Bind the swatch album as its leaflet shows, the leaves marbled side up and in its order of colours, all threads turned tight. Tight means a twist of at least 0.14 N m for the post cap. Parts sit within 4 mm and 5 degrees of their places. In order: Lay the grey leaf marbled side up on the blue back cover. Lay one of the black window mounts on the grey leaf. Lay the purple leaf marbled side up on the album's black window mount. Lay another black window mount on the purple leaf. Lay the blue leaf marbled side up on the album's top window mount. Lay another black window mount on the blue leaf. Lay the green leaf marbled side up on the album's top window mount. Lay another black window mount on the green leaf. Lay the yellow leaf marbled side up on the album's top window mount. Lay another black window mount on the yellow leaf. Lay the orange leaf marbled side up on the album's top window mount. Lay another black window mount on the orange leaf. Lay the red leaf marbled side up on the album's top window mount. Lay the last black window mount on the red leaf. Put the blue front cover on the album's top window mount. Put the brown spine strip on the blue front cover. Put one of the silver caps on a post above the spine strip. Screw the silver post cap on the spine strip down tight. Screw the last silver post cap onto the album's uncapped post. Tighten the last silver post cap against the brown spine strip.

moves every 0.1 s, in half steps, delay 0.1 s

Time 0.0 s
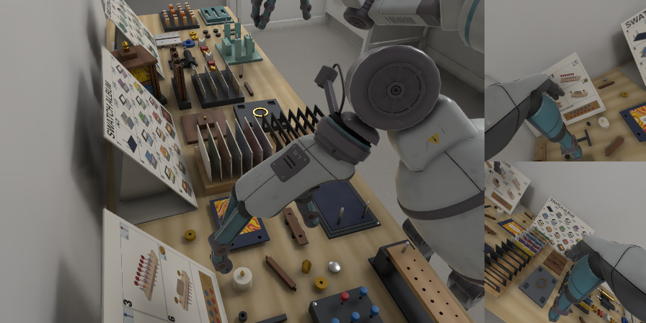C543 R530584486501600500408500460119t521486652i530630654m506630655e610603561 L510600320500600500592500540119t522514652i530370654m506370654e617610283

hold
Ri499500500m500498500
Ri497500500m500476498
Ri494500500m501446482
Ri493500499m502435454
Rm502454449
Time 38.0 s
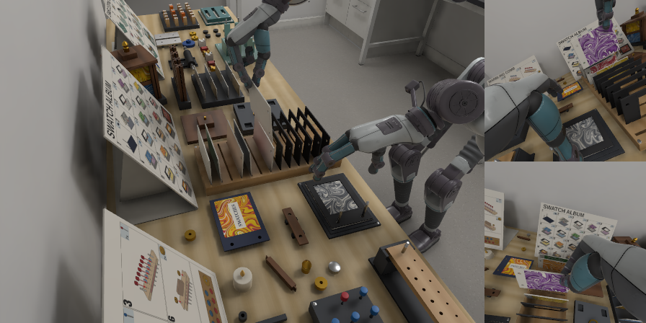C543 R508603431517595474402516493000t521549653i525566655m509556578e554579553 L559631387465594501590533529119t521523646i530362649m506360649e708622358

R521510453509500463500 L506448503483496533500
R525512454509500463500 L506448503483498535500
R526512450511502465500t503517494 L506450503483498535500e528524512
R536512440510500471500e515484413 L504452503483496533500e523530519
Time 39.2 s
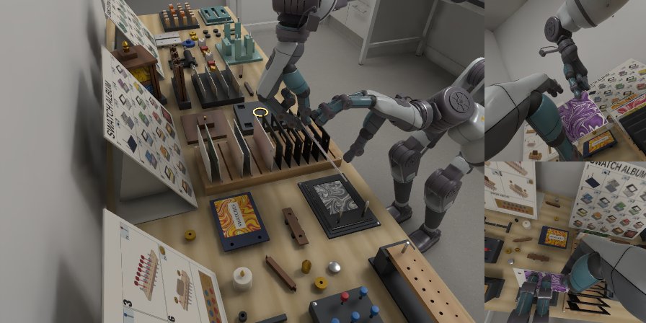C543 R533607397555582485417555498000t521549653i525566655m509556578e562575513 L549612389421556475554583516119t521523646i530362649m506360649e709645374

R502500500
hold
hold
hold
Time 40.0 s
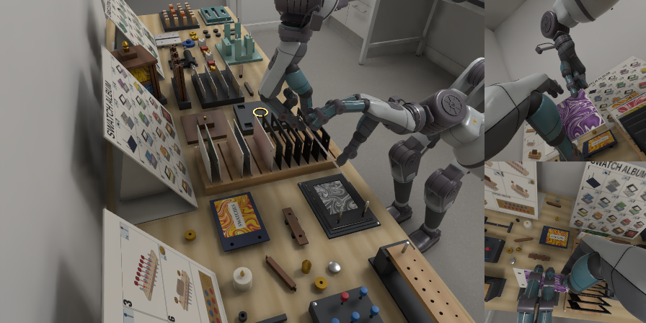C543 R533607397555582484417555498000t521549653i525566655m509556578e562575513 L545615388423558474555582519119t521519649i530366651m506366652e705647376

L494502499500498500500t500491503i500511502m500511501
Lt500491502i500508501m500510501
Lt500490501i500505500m500505500
Lt500491500i500505500m500505500
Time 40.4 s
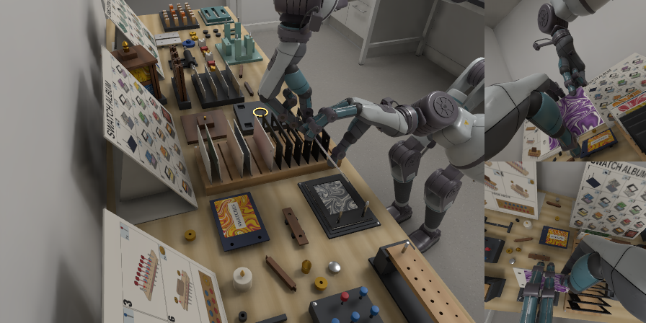C543 R533607397555582484417555498000t521549653i525566655m509556578e562575513 L544615388423558473555582519108t521508653i530380655m506380655e704647377

Lt501501501i500501500m500501500
L500500500t501496501i500505501m500503500
Lt500488502i500509501m500505500
Lt500482503i500511502m500505500
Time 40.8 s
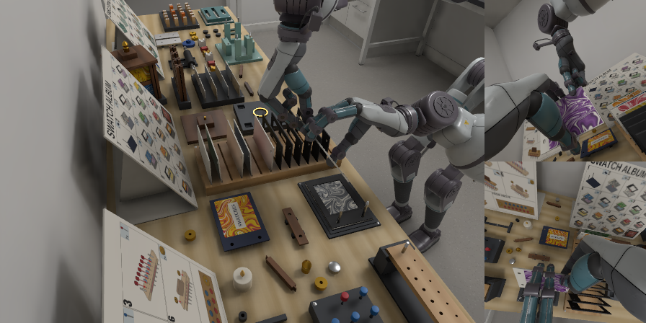C543 R533607397555582484417555498000t521549653i525566655m509556578e562575513 L544616388423558473555582519103t521506654i529383655m506382654e704647377

Rt504518494
Lt501483502i500511501m500507500
Rt503513495i502487495
Rt501504499i501495499
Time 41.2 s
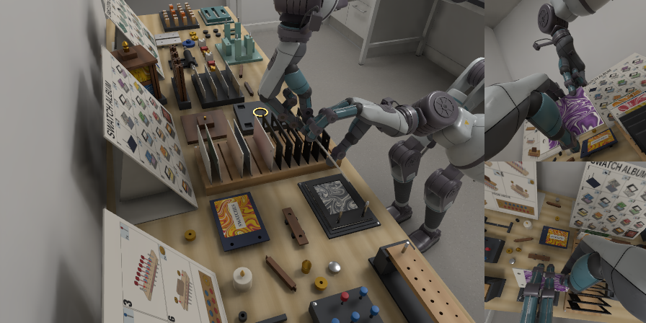C543 R533607397555582484417555498000t521549653i525566655m509556578e562575513 L544616388423558473555582519100t521504654i530384655m506383654e704647377

Rt500499500i500500499
Ri500501500
Rt500499500
Ri500501500
Rt501498500i500502500
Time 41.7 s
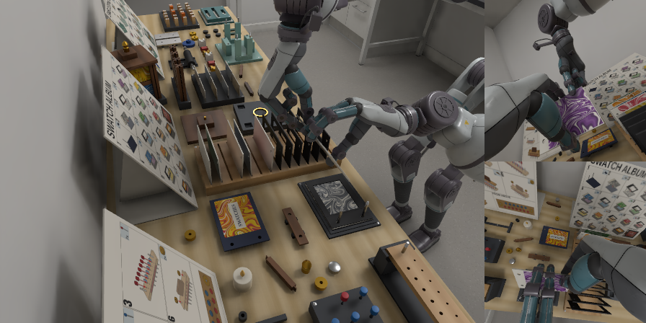C543 R533607397555582484417555498000t521547653i525569655m509556578e562575513 L544616388423558473555582519100t521504654i530384655m506383654e704647377

Ri500502499
hold
Rt500500499 Lt499484502i500511501m500505500
Rt500501500
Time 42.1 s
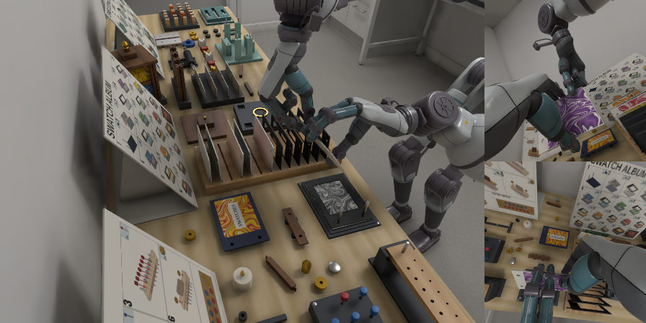C543 R533607397555582484417555498000t522546653i525571654m509556578e562575513 L544616388423558473555582519099t521504654i530384655m506384654e704647377

hold
R498496502 L502504498500500498500
R491484513500500502500 L513516496503500496500
R486474530496500507500 L523528496504502491500e528486483
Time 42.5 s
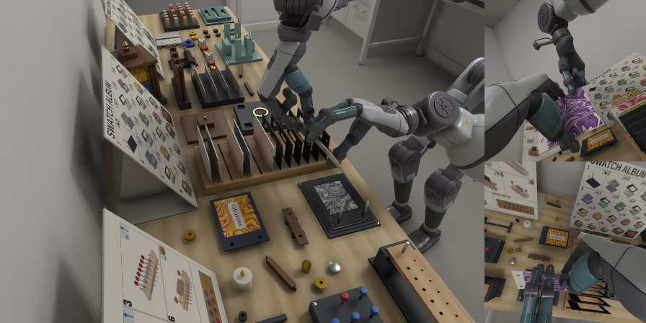C543 R532606398554582484416555498000t522546653i525571654m509556578e562575514 L545617387424559473556581520099t520504654i530384655m506384654e705647377

R503492558495500515500i500499501 L521528496508502481500e519464465
R525518582493500523500t500499500i500500501m500500502 L515520497511502474500e501446453
R536536597493500527500m500497506 L512516500512502468500t502485502m500503500
R540538599493500527500i500501500m500498510 L512518500513504466500
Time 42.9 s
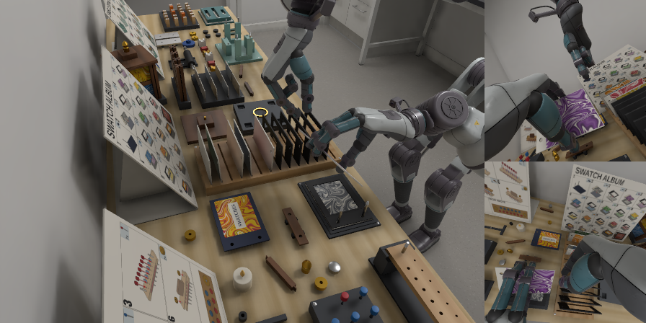C543 R535608414540590480408540496000t522546653i525571655m509555581e556581536 L549623387435573479569568524099t520503654i530384655m506385654e707638368

R542540598493498527500t500499500m500500507e491536629 L513516498515504466500
R540540596493498527500m500501508e499528622 L513518494515502466500
R540538598493498527500e507528620 L513518496513502466500
R540540596493498525500e512528614 L511518496513502466500
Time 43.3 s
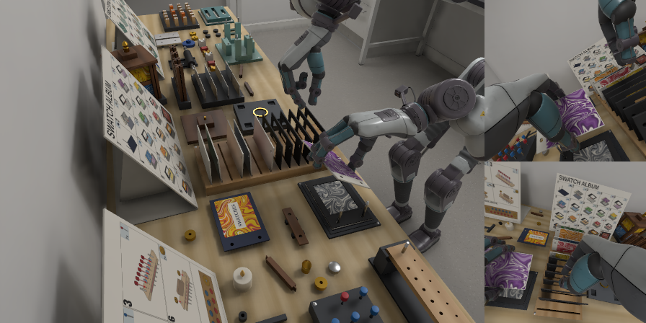C543 R543616435519595474402518493000t521545653i524572655m509555592e556588564 L553628387455589489584546529099t520503654i530384655m506385654e703628362

R535548582494500521500 L511518498515502466500
R527552562497500518500 L511518498514502468500
R513544535498498510500 L509518496514504468500
R504534511 L509522496515504466500
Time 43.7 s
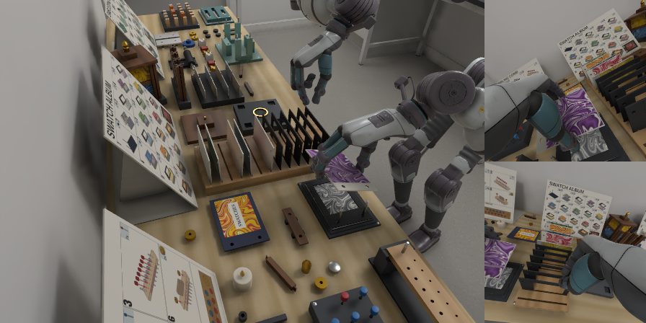C543 R548626449506595470400504492000t521545653i524572655m509555593e559595581 L556633387477597500593522530099t520503654i530384655m506385654e697622360

R500520500 L509526496512502470500
L507530497509502475500
R500502500 L504528499505502485500
L500522500e498498500
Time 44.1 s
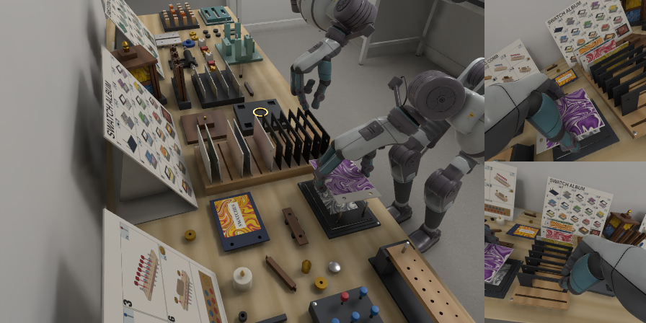C543 R548629449506595471400504492000t521545653i524572655m509555593e560596581 L559639387495600507595502530099t520503654i530384655m506385654e692620360

R500500500 L500516500
hold
hold
L500500500
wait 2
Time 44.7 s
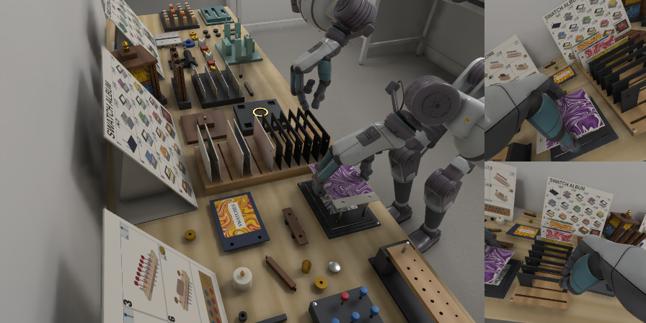C543 R548629449506595471400504492000t521545653i524572655m509555593e560596581 L559641387496600507595502530099t520503654i530384655m506385654e692620360

R500514500 L500508498512498500500
R502526500500502502500e504508503 L501516496522496502500
R502526500 L501518496516498501500
R504518501499500504500 L500512498
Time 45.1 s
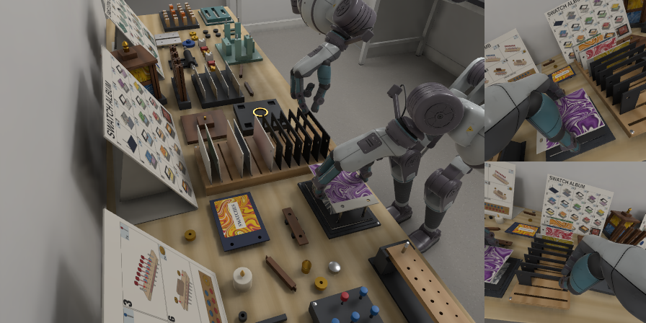C543 R548633449505595470400503493000t521545653i524572655m509555593e560597581 L559644387495598517595500531099t520503654i530384655m506385654e695622360

R506514503499500506500 L498506502
R506510503499500506500
R506508501499500506500 L500500500i499512501
R506506499499500506500 L501502496
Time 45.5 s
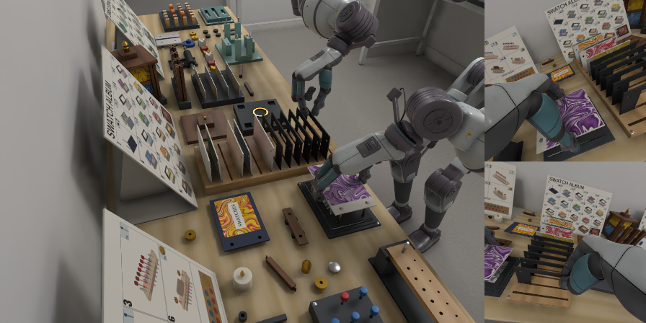C543 R549636449501595470400498493000t521545653i524572655m509555593e561599582 L558645387495598517595499531099t520503654i530384655m506385654e694622361

L503502496
R502500500 L504502501
hold
L499502504
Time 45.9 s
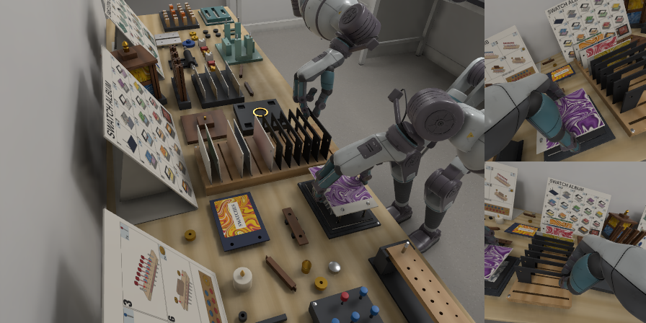C543 R550636449500595469400497493000t521545653i524572655m509555593e561600582 L559645387495598517595500531099t520503654i530384655m506385654e695622361

L498506502
L498510500
hold
L500502500
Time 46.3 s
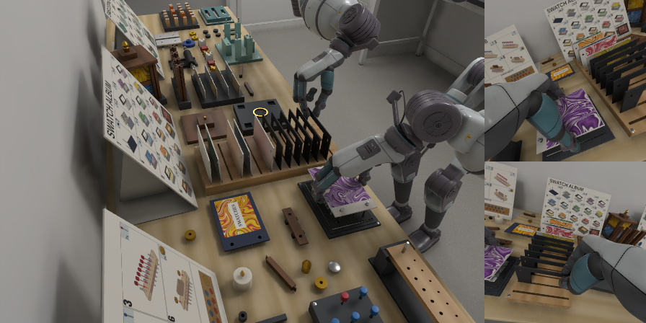C543 R550636449500595470400497493000t521545653i524572655m509555593e561600582 L559646387495598518595499531099t520503654i530384655m506385654e695623361

hold
hold
Rt500503500i500495500 L500516500502500500500
Rt500505500i500494500 L500532498502500498500
